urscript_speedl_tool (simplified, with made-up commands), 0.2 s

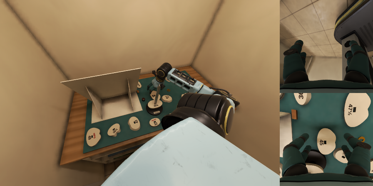R 118 545 491, -10 97 22, 91 0 41, 87, tips 19 -51 131, 19 51 131, -19 51 131, -19 -52 131. L -110 974 -374, 39 90 -20, 8 19 98, 112, tips 19 66 131, 19 -66 131, -19 -66 131, -19 66 131. Base. Head -46 50. Camera 1478, 0 77 64, 100 0 0

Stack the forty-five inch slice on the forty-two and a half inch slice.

right: speedl(in_tool([-0.020, 0.000, 0.064, 0.00, 0.00, 0.00]), a=5)
right: rq_move(57)
right: set_thumb([0.000, 0.000, 0.000])
right: set_index([0.000, 0.000, 0.000])
right: set_middle([0.000, 0.000, 0.000])
right: set_ring([0.000, 0.000, 0.000])
left: speedl(in_tool([0.000, 0.000, 0.000, 0.00, 0.00, 0.00]), a=5)
left: rq_move(0)
left: set_thumb([0.000, 0.000, 0.000])
left: set_index([0.000, 0.000, 0.000])
left: set_middle([0.000, 0.000, 0.000])
left: set_ring([0.000, 0.000, 0.000])
set_base([0.000, 0.000, 0.00])
set_head([0.00, 0.00])
